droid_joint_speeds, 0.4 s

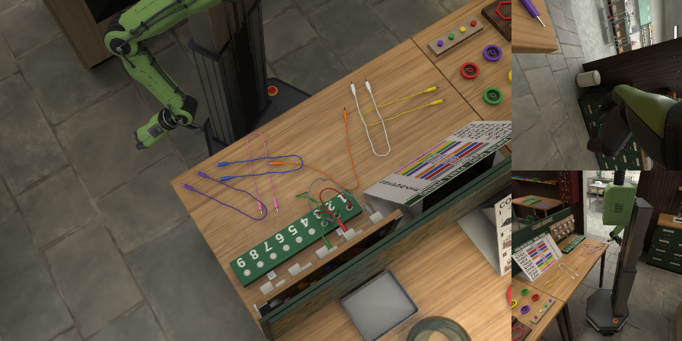R joints -55 28 89 -78 105, -148 -417 861, -59 16 -79, -22 -98 -4, 9, tips 18 30 106, 18 64 107, 7 44 74, -10 41 66. Torso joints 932. Base. Camera 620 -848 2512, -23 28 -93, 85 52 -6

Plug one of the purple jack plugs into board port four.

[-0.01, 0.00, 0.01, 0.00, 0.01, 0.91, 0.000, 0.000, 0.000, 0.000, 0.000, 0.000, 0.000, 0.000, 0.000, 0.000, 0.000, 0.000, 0.000, 0.052, 0.005, 0.522]
